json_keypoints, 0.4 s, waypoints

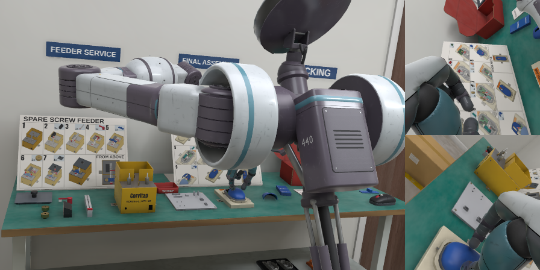R 636 -162 73, 20 -1 -98, 5 100 0, 11, tips 22 36 153, 23 81 155, 9 54 92. L 787 -15 276, 40 12 -91, -32 95 -2, 3, tips 24 -42 133, 26 -75 135, 9 -54 92. Base. Camera -741 604 563, 90 -39 -19, -38 -92 9
{"right": {"points": [612.1, -160.9, 190.6, 635.1, -177.7, 73.0, 636.7, -146.3, 73.0], "thumb": [21.6, 35.5, 152.7], "index": [23.3, 80.6, 154.5], "middle": [8.8, 54.2, 92.5]}, "left": {"points": [738.7, -29.4, 384.6, 783.5, -4.1, 275.6, 790.8, -25.8, 276.0], "thumb": [23.8, -41.5, 133.3], "index": [26.5, -75.3, 135.4], "middle": [8.9, -54.4, 92.3]}, "base": [0.0, 0.0, 0.000]}

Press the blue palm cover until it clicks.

{"right": {"points": [612.1, -162.2, 183.5, 634.5, -189.8, 65.9, 637.2, -137.0, 65.9], "thumb": [21.5, 19.4, 152.7], "index": [21.7, 95.8, 154.5], "middle": [8.8, 54.2, 92.6]}, "left": {"points": [738.7, -29.3, 384.8, 783.4, -3.9, 275.7, 790.8, -25.8, 276.1], "thumb": [23.8, -41.6, 133.3], "index": [26.4, -75.3, 135.3], "middle": [8.9, -54.5, 92.1]}, "base": [0.1, 0.0, 0.000]}
